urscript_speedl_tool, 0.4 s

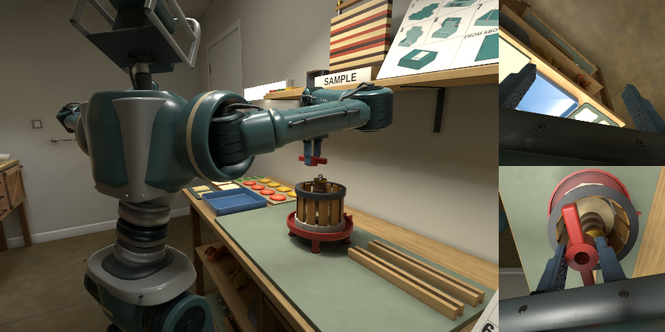R 208 164 867, 0 100 -1, 78 0 63, 36. L -380 108 1063, 0 100 0, -82 0 57, 110. Base. Camera 461, 0 20 98, 100 2 0

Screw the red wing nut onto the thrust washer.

speedl(in_tool([-0.049, 0.032, 0.046, 0.00, 0.01, -0.02]), a=5) # right
rq_move(255) # right
speedl(in_tool([0.000, 0.000, 0.000, 0.00, 0.00, 0.00]), a=5) # left
rq_move(0) # left
set_base([0.000, 0.000, 0.000])
